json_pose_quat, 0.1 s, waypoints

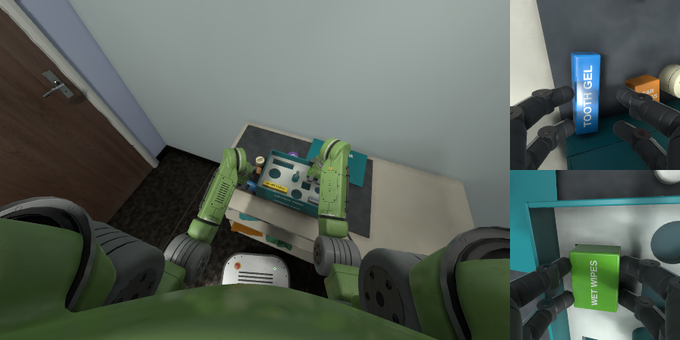R 519 -246 106, 25 -6 -96, -92 29 -26, 41, tips 18 -28 147, 18 29 146, -18 29 146, -18 -29 146. L 481 67 82, 25 -11 -96, 88 -40 27, 39, tips 19 27 147, 18 -28 147, -18 -27 147, -18 27 146. Base. Camera 102 4 785, 52 4 -85, 7 -100 0
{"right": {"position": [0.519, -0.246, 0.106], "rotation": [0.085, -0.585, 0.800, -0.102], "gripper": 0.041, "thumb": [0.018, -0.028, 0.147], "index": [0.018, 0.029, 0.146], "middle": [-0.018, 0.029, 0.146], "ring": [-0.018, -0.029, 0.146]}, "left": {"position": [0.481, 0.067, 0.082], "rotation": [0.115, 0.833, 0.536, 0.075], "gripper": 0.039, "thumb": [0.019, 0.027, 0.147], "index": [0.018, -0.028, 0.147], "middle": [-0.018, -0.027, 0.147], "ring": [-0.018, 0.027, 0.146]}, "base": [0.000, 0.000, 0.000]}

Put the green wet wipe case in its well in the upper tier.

{"right": {"position": [0.517, -0.245, 0.108], "rotation": [0.084, -0.584, 0.801, -0.102], "gripper": 0.027, "thumb": [0.018, -0.027, 0.147], "index": [0.018, 0.029, 0.147], "middle": [-0.018, 0.028, 0.146], "ring": [-0.018, -0.028, 0.146]}, "left": {"position": [0.480, 0.067, 0.075], "rotation": [0.114, 0.831, 0.539, 0.073]}}
